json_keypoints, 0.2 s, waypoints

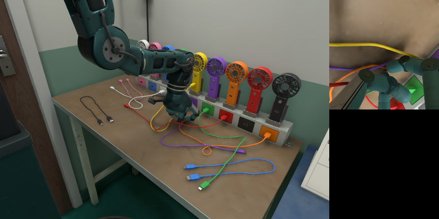R 427 -30 6, 43 0 -90, 90 -3 43, 21, tips 0 29 105, 12 7 137, -11 7 136. Base. Camera -111 -419 439, 64 58 -50, 68 -73 1
{"arm": {"points": [375.0, -29.4, 114.1, 408.8, -29.4, -2.9, 445.5, -30.5, 14.8], "thumb": [0.0, 29.5, 104.8], "index": [11.5, 6.7, 136.5], "middle": [-11.4, 6.6, 136.5]}, "base": [0.0, 0.0, 0.000]}

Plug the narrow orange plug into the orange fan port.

{"arm": {"points": [374.9, -29.4, 109.0, 409.1, -29.4, -7.8, 445.1, -30.5, 9.6], "thumb": [0.0, 29.5, 105.8], "index": [11.2, 6.7, 136.4], "middle": [-11.5, 6.9, 136.3]}, "base": [0.2, 0.0, 0.000]}
